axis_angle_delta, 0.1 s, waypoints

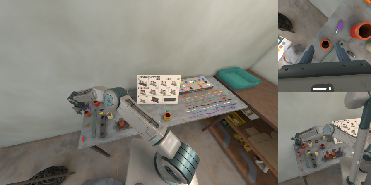R 366 672 101, 11 22 -97, 89 -45 0, 59. Base. Head 6 49. Camera 2 159 810, 66 7 -75, 10 -99 0

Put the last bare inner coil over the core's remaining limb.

position: 0.1 0.7 -0.2; rotation: 0.83 -0.54 0.11 0.4
base: 0.0 0.0 -0.1
head: 0.2 0.0
